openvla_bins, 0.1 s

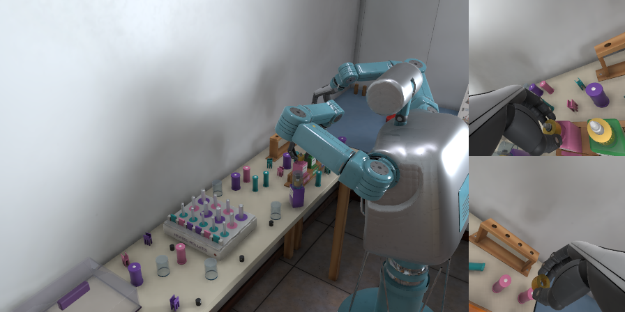R 382 -199 1890, 2 86 51, -68 -36 64, 19, tips 15 29 124, 25 63 125, 7 63 125. L 261 -1 1695, 2 86 50, 100 -2 -2, 23, tips 16 -25 124, 24 -62 126, 6 -64 125. Base. Camera 1784, -2 -86 -50

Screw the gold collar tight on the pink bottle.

128 128 128 128 128 128 11 128 128 128 128 128 128 128 128 128 127 129 128 129 165 150 13 129 120 124 127 131 126 128 132 126 128 128 128
